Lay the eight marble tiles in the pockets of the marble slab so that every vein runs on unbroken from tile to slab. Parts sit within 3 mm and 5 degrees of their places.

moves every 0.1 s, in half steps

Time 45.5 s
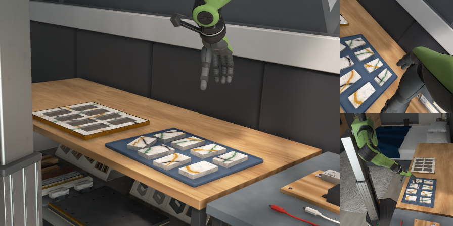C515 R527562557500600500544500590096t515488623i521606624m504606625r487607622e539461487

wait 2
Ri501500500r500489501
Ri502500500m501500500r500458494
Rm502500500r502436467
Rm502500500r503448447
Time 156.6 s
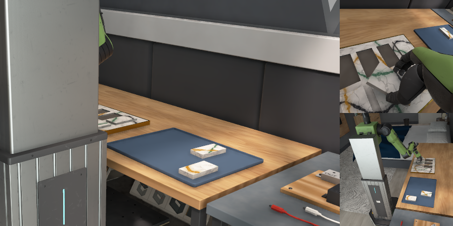C515 R414607673489596525598515487049t515515624i524579625m506579625r490542556e441552609

R479486466491518496500
R491492486
R497498495498502500500
hold
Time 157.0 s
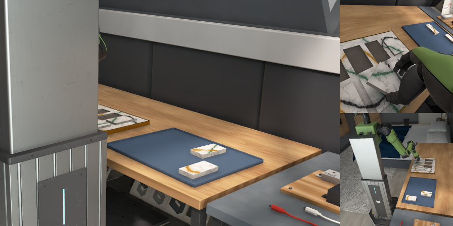C515 R411606668493597522597512478049t515515624i524579625m506579625r490542556e438553608

hold
B501500500
B508500500
B520500500
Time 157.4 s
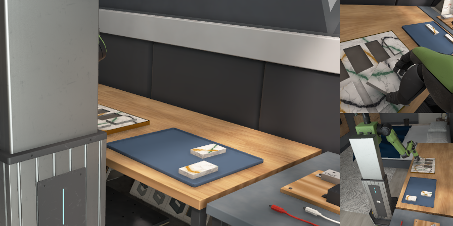C515 R411605669492597522597513478049t515515624i524579625m506579625r490542556e437553609

B534500500
B546500500
B555500500
B559500500
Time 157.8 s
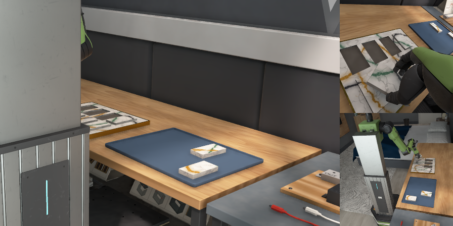C515 R396606682492597522597513478049t515515624i524579625m506579625r490542556e423553621

R500498500 B560500500
B557500500
B551500500
B541500500
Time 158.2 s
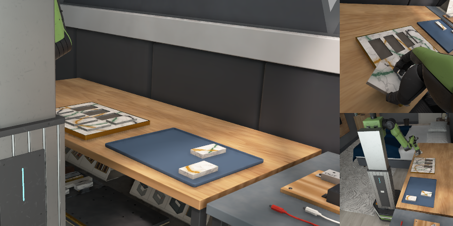C515 R378606698493597522597512478049t515515624i524579625m506579625r490542556e405553638

B528500500
B514500498
B504500493
B499500482
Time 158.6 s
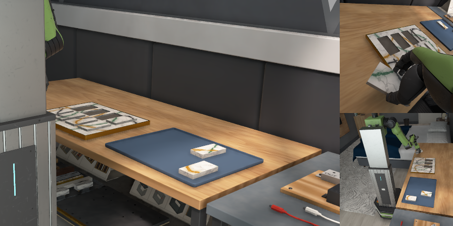C515 R373606704493597522597512478049t515515624i524579625m506579625r490542556e399553643

B498500468
R500500500 B497500454
B497500442
R502498498 B497500433
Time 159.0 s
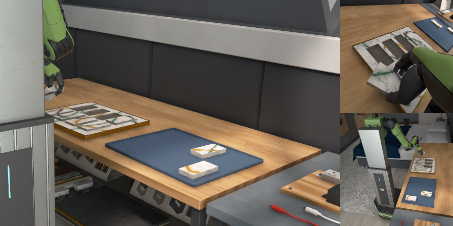C515 R391606701495597523593512466049t515515624i524579625m506579625r490542556e410553638

B497500427
B496501424
B495501427
B495500432
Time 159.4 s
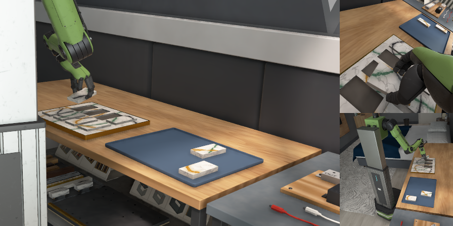C515 R423606692501597523584512446049t515515624i524579625m506579625r490542556e427553627

B495500440
B496500449
R498498500 B497500461
B498500476
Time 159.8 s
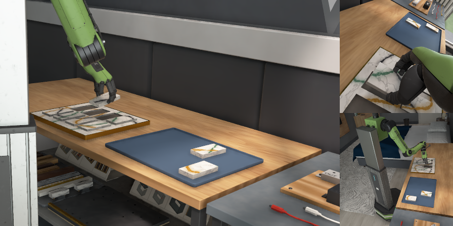C515 R444606681504597523574512434049t515515624i524579625m506579625r490542556e437553616

B499500490
R496498501
hold
R500498500
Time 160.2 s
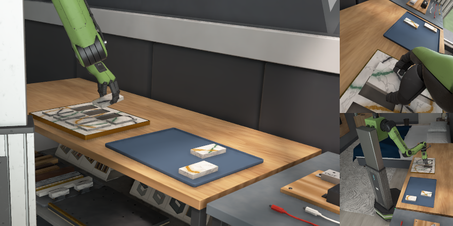C515 R445606680504597523573513433049t515515624i524579625m506579625r490542556e438553615

hold
hold
Rt505544484i497477495r500501500
hold
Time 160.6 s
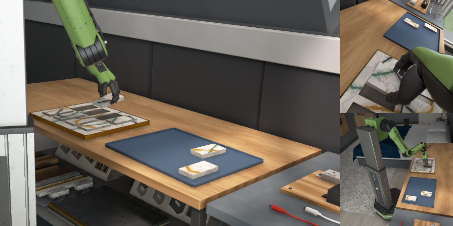C515 R446606680504597523573512433049t515515624i524579625m506579625r490542556e438553615

hold
R498510509494500502500
R499522517489500505500
R499532523487500506500
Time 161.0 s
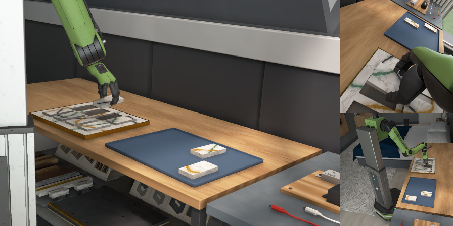C515 R445608682503598519573511432049t516515624i523580625m506579625r490543556e436552618

R499534525487500506500
R500530521489500505500
R500524513493500504500
R499520504497500503500
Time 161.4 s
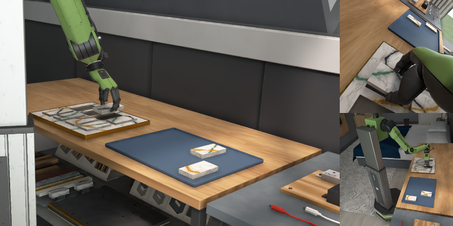C515 R445615686499599511572509431049t516515624i523580625m506579625r490543556e432550627

R500516500
hold
R498502501
hold
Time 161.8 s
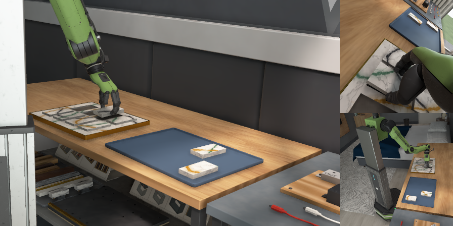C515 R445618686497599510572509431049t516515624i523580625m506579625r490543556e431550627

hold
R500502500502498501500t503544484
R501510502502496501500
R501512502501496502500
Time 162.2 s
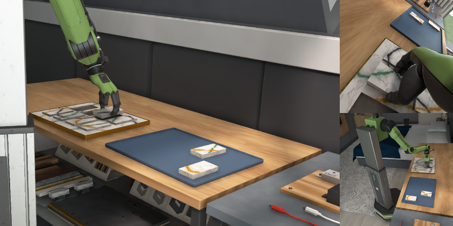C515 R445619686497599511573510432049t516515624i523580625m506579625r490543556e431550627

R500508500
R501504498
R501502496
R500500494
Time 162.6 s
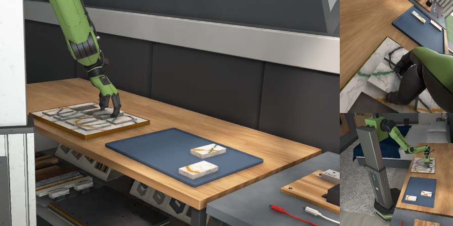C515 R446621686496599511573510433049t516515624i523580625m506579625r490543556e431550627

R501498489
R498498488499500498500
R497498488t502544484
hold
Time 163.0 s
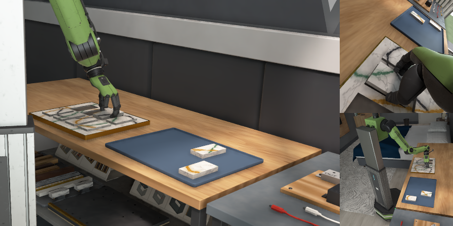C515 R446621684497599511574510433049t516515624i523580625m506579625r490543556e431551625

R498502492
R498504494
R501504496
hold
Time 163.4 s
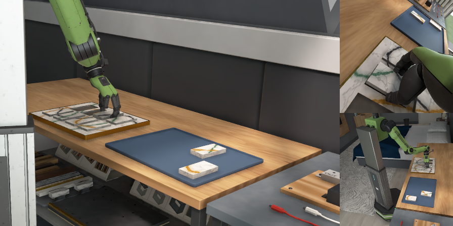C515 R446621684497599511573510433049t516515624i523579625m506579625r490543556e431551625

Rt501545484i499478496m500478494
hold
hold
R500498500500500500500
hold
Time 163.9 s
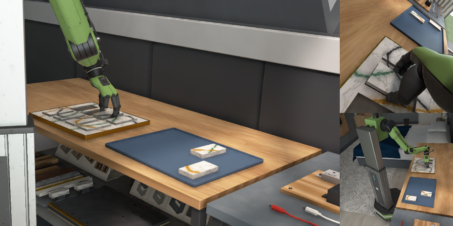C515 R445621685497599511573510433049t515515624i524579625m507579625r490543556e431550625

hold
hold
R500498500500500500500
hold
hold
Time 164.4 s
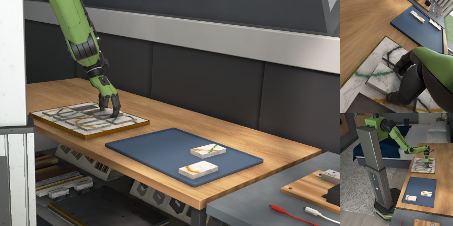C515 R445621685497599511573510432049t514515624i524579625m507580626r490543556e431550626

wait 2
R501500496t501524495i499489498m499488497
R502502493t499500500i500499500m500499500
R500502494t500499500i500502500m500501500
R498500499t499498499i500503500m500504500
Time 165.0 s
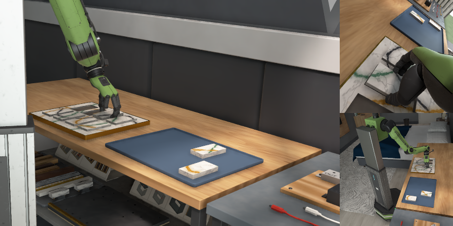C515 R446621684497599511573510432053t515511625i524580625m507579625r490543556e431550625

R496500501t499499499i500505500m500505500
R497500503t500492499i500508500m500510500r500499502
R497498503t501494500i500505500m500510500r500499505
R499494502t501497501i500501500m499509500r500499505
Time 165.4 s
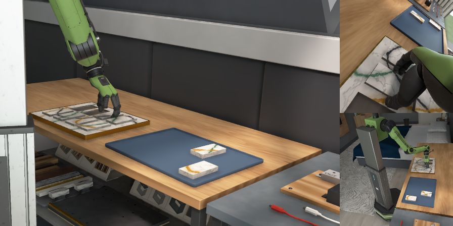C515 R445621684496599511573510432062t514508624i524586626m507585625r490542557e431550626

R500474500499498498500i500498500m499507500r500499505
R506452500499496496500t500502500r500499505
R530438502498488494500t500502500m500498500r500499504
R559438501496476493500m500493500r500499503
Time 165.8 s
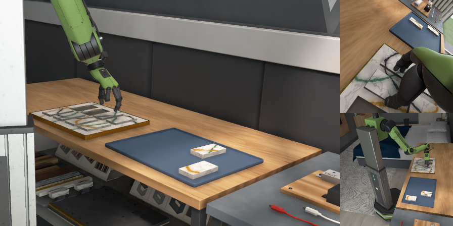C515 R448612685499599510576508436066t515508624i524585625m506592625r490541564e435550624

R584450500491464492500
R596462501489458491500
R596466501486456489500
R586466502486458489500
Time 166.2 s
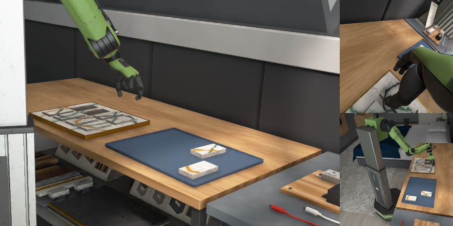C515 R467602685504600503592498461062t515508624i524585626m506586625r490540566e449545620

R563470500489468491500
R542478500494480493500
R521488500497490497500
hold
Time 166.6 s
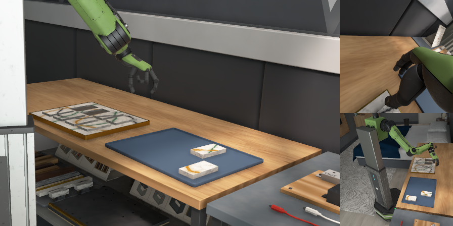C515 R477598685508600498597491478062t515508624i524585626m506586625r490540566e455542618

hold
B500500499
R499500498500500500500 B500500493
B500500481
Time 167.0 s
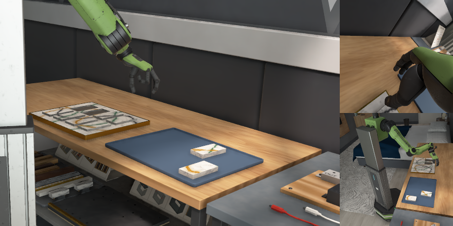C515 R479598683509600497597491477062t515508624i524585626m506586625r490540566e456542617

R501500498 B500500467
B500500455
B500500445
R502500499 B500500436
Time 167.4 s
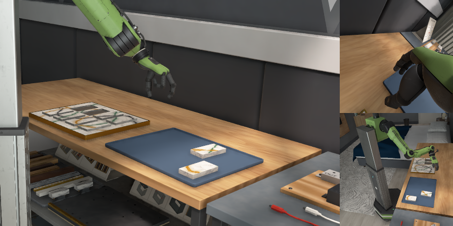C515 R496598667508600496592491463062t515508624i524585626m506586625r490540566e463542606

B500500430
B500500425
R499500498 B500500424
B500500426
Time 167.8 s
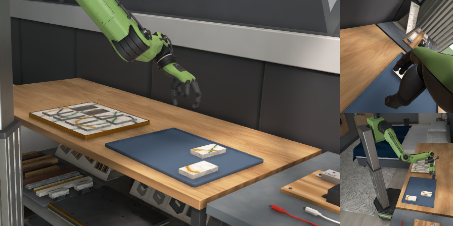C515 R518598637507600494582491443062t515508624i524585626m506586625r490540566e471542586

B500500429
B500500436
B500500444
B500500455
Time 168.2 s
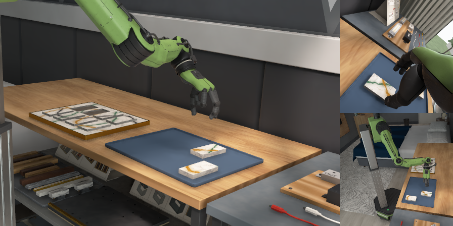C515 R529598609506600493570491429062t515508624i524585626m506586625r490540566e475542566

R499498501 B500500466
B500500479
hold
R499498502
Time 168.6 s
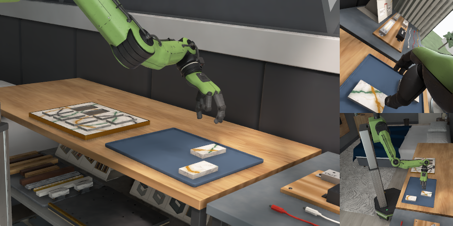C515 R532598601506600493566491426062t515508624i524585626m506586625r490540566e475542559

hold
hold
hold
hold
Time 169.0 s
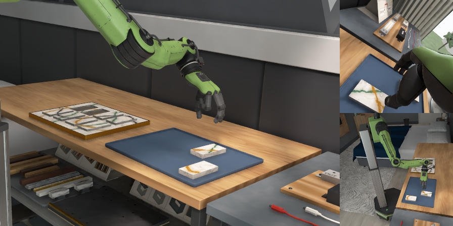C515 R532598601506600493566491426062t515508624i524585626m506586625r490540566e475542559

R500506500
R500520500e500518500
R499534502e500536500
R499544502e500544500
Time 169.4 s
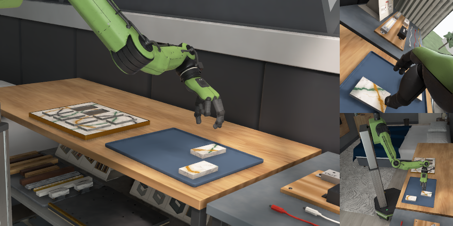C515 R532603601505600493566491426062t515508624i524585626m506586625r490540566e475546559

R502542501e500542500
R500534500e500538500
R499516502e501522498
hold
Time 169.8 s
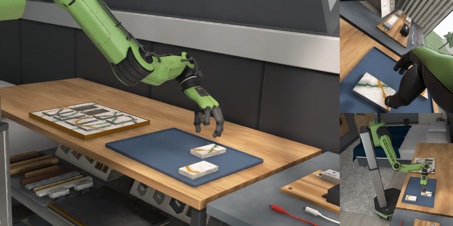C515 R532609601506600493566491426062t515508624i524585626m506586625r490540566e475553559

hold
hold
hold
R503516502502502501500t500497500i500503500m500503500
R507532508505504504500
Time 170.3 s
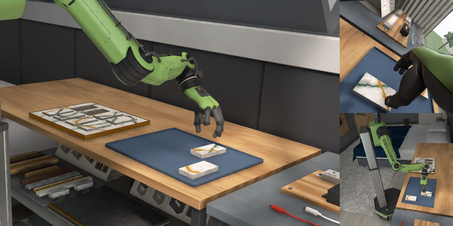C515 R532610601505600493566492425063t515508624i524586626m506586625r490540566e475553560

R509542512506504505500
R509546512506502505500
R504542508506502505500
R502534504
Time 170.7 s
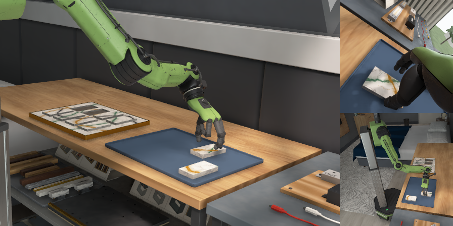C515 R533620604501600497564497423068t515506624i524588626m506588625r490540566e473555566

R502526501504500501500
R500520500
R498512499
R500504500500500500500
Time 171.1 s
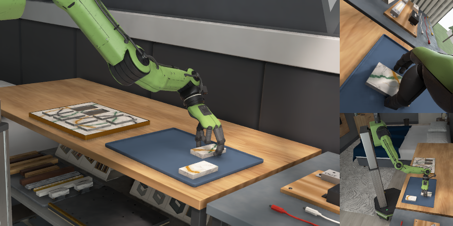C515 R533624604500600500564500423068t515506624i524588626m506588625r490540566e473555567

R500500500
hold
Rt500505500i500496500m500496500
Rt500506500m500495500
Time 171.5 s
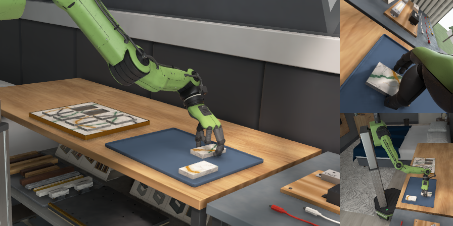C515 R533624604500600500564500423066t515506624i524588626m506588625r490540566e473555567

Ri500495500m500495500
Rt500505500i500495500m500495500
Rt500499500i500495500m500495500
Rt500499500i500495500m500495500
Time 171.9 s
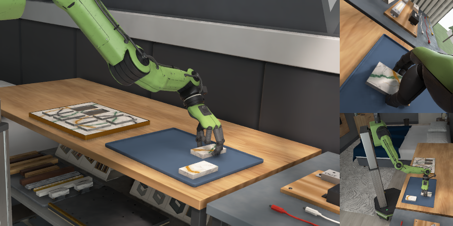C515 R534624604500600500564500423055t515510624i524580626m506580625r490540566e473555567

Ri500495500m500495500
Rt500507500i500497500m500497500
Rt502525497i499490499m500490498r500501498
Rt503541490i498483497m500484495r500500497
R500496500t504544486i498479495m500480493
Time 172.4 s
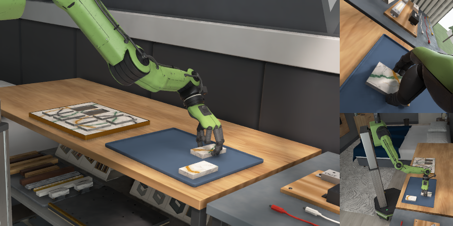C515 R533624604500600500564500423050t515513624i524578626m506578625r490540563e473555567

R500476500498500499500t504545485i498476494m499477492r500500497
R498452506496502495500i498475494r500500497
R479434527506512489500
R459430546515524484500r500500497
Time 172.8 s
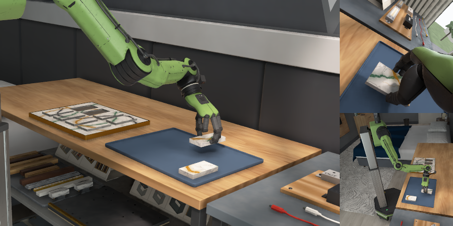C515 R532616606504600500561498421049t515514625i524578626m506578625r490540561e473555565

R443444554522534484500
R435464558528540487500
R438478560531542486500r500501498
R445484558533540487500
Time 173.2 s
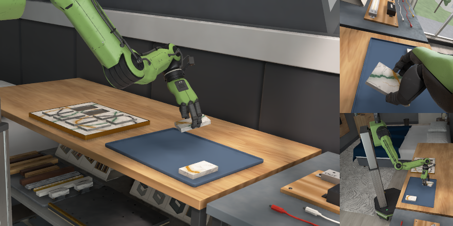C515 R519606620520596519534512407049t515514624i524578626m506578625r490541558e469558568

R447488552530538491500
R446492544526536492500r500501499
R452500529518530496500
R461506515511520499500
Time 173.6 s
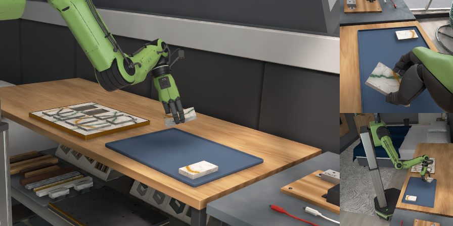C515 R508605628530591529512527404049t515514624i524578626m506578625r490542556e463561572

R477506507506510499500
R492502501
hold
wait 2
R499500502500500500500
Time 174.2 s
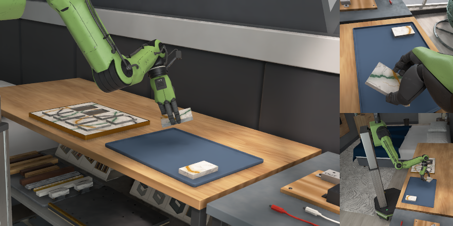C515 R507606629531590530509528404049t515514624i524578626m506578625r490542556e461562573

hold
hold
hold
R497498500 B500500502
B500500510
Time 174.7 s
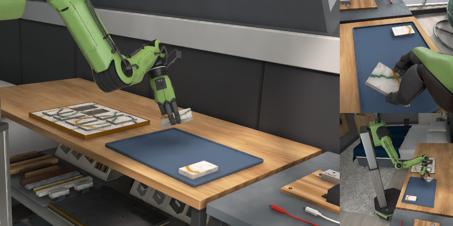C515 R506606629531590530509528405049t515514624i524578626m506578625r490542556e461562573

B501500522
B501500534
B501500544
R499498502 B502500554
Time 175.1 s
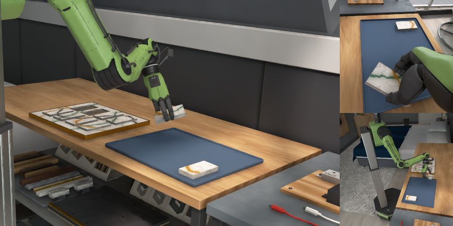C515 R499606641528590533518528406049t515514624i524578626m506578625r490542556e459562581

B502500562
R499498501 B502500568
B502500573
R498498501500498500500 B503500576
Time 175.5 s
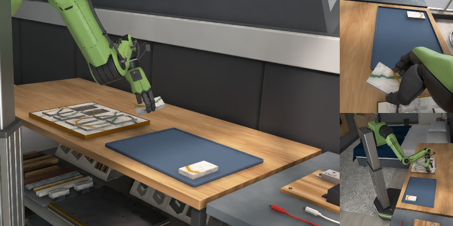C515 R480606666521590537536528411049t515514624i524578626m506578625r490542556e453562599

B503500578
R497498499500500500500 B503500578
B502500577
B502500573
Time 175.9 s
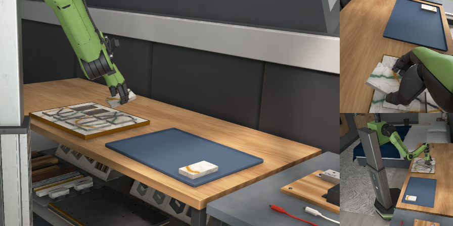C515 R452606689511590541556528422049t515514624i524578626m506578625r490542556e441562617

B502500567
B502500560
B502500553
B502500543
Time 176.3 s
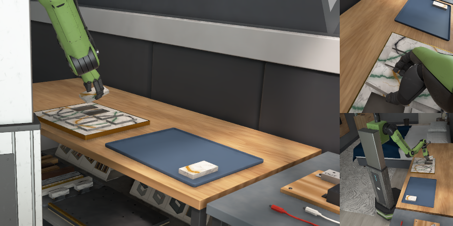C515 R427606702503590543570528434049t515514624i524578626m506578625r490542556e429562630

B501500532
R502498498 B501500521
B501500509
hold
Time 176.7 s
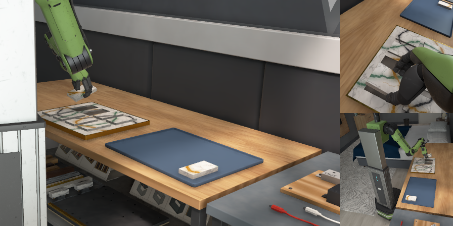C515 R417606706501590543574528439049t515514624i524578626m506578625r490542556e424562634

hold
R503508508492502499500 B500500500
R504518518482502500500
R503522524476504501500
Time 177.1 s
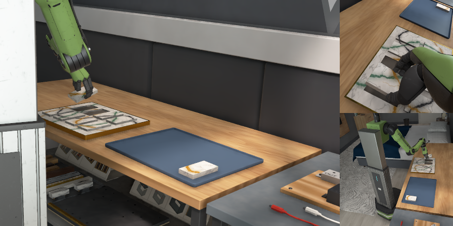C515 R418608707501593537574524437049t515514624i524578626m506578625r490542556e422561637

R505524524472504501500
R504520520470502504500
R504514516474500505500
R503514512480502504500
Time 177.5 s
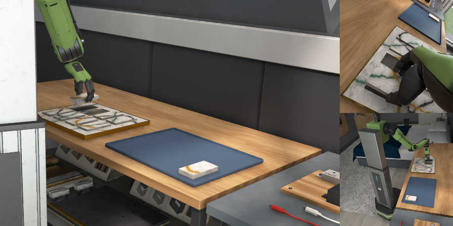C515 R418613711500599516572511432049t515514624i524578626m506578625r490542556e414555649

R503516508488502503500
R502518504494500503500
R502516502
R500510500
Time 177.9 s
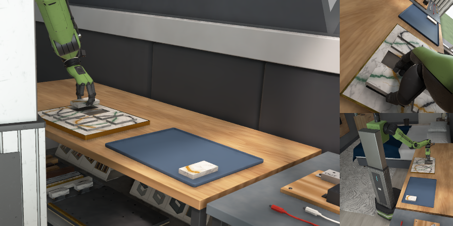C515 R419617712498599510572509431049t515514624i524578626m506578625r490542556e411551654

R498502500502500500500
hold
hold
hold
hold
